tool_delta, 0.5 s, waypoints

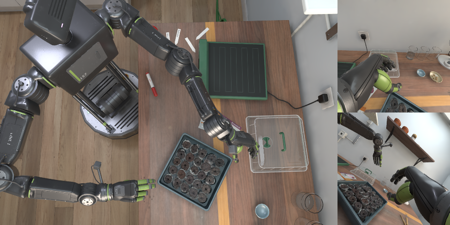R -75 998 -63, 76 65 6, 65 -76 7, 34, tips 15 23 124, 24 71 125, 6 71 125, -10 40 66, -22 39 60. L 302 982 37, 18 76 -62, -96 -1 -29, 52, tips 15 -13 124, 21 -80 126, 4 -81 125, -13 -81 121, -27 -83 110. Camera 1228, 0 98 22, 100 0 0

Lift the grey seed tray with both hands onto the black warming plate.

R502402584t500500500i500500500m500500500r500500499l500500500 L416499598500500500501t500500500i500500500m500500500r500500500l500500500
